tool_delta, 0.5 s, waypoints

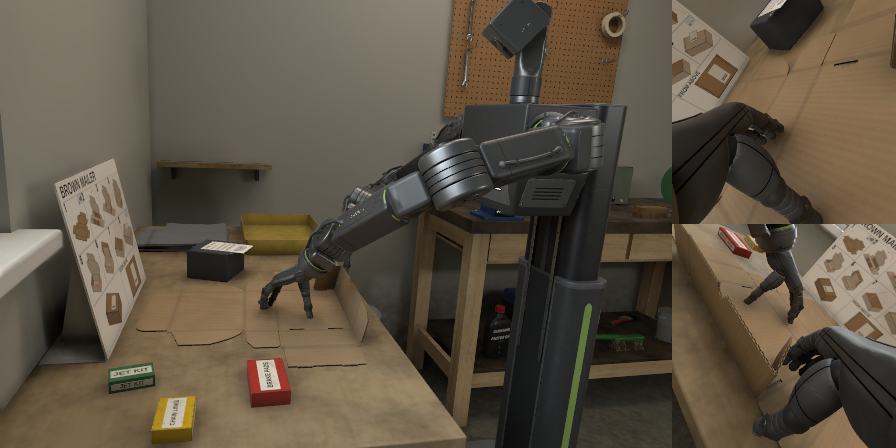R 17 372 1160, -2 98 -18, -74 -13 -66, 61, tips 12 2 105, 17 75 106, 3 77 105, -11 77 102, -23 78 91. L -80 408 994, -5 100 2, 91 5 -41, 81, tips 13 12 103, 18 -89 104, 3 -90 105, -11 -90 102, -24 -88 86. Base. Camera 1221, 1 21 98, 100 -5 0

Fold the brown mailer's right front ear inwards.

R535493509511490480501t500500500i500501500m501500500r500500500l500501500 L500500509503500500493t506488503m500500500 B500500500
